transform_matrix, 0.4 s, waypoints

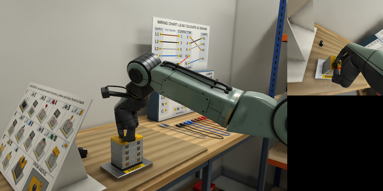R 598 311 125, 0 0 -100, 100 -5 0, 9, tips 14 36 129, 24 74 130, 8 54 76, -14 52 68. Base. Camera -62 516 399, 91 -37 -19, -37 -93 2
matrix: 0.053 0.999 0.004 0.598 0.999 -0.053 0.004 0.311 0.005 0.004 -1.000 0.125; gripper: 0.009; thumb: 0.014 0.036 0.129; index: 0.024 0.074 0.130; middle: 0.008 0.054 0.076; ring: -0.014 0.052 0.068
base: 0.000 0.000 0.000

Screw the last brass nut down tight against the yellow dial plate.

matrix: 0.056 0.998 0.003 0.599 0.998 -0.056 0.003 0.313 0.003 0.003 -1.000 0.124; gripper: 0.019; thumb: 0.022 0.029 0.128; index: 0.023 0.081 0.130; middle: 0.008 0.052 0.084; ring: -0.014 0.049 0.075
